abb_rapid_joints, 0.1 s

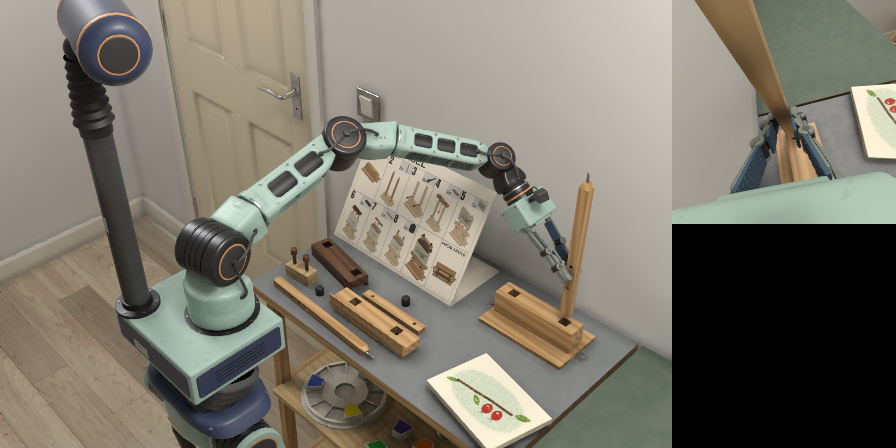R joints -9 75 -57 56 8 50 -102, 669 -370 212, 0 -75 -66, -100 0 0, 22. Torso joints 438. Base. Camera -599 -1084 1350, 53 61 -58, 74 -68 -4
MoveAbsJ [-8.8,75.4,-56.6,56.2,7.7,50.1,-102.0], vmax, fine, tool0;
g_MoveTo 21.7;
Set_torso [438.5];
Set_base [0.0,0.0,0.0];

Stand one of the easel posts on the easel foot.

MoveAbsJ [-9.0,76.1,-56.6,57.0,7.6,49.1,-101.3], vmax, fine, tool0;
g_MoveTo 0.2;
Set_base [-0.2,-0.1,0.0];
